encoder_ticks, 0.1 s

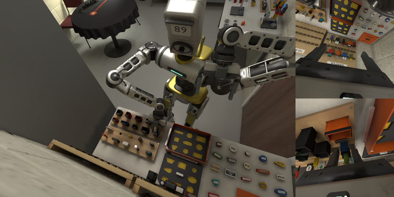R joints 96 6 -122 119 -134 66 -69, 365 29 59, 47 16 -87, -32 95 0, 36. L joints 27 134 49 131 -37 97 -100, 198 227 467, 49 21 -85, -40 92 0, 110. Torso joints 466. Base. Camera 565 285 969, -33 -43 -84, -64 76 -13
3142,2118,655,3399,529,2800,1257,36,2354,3567,2605,3536,1623,3154,914,110,466,0,0,2048

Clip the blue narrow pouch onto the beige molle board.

3143,2118,655,3400,530,2801,1257,36,2354,3567,2605,3536,1623,3154,914,110,466,0,0,2048
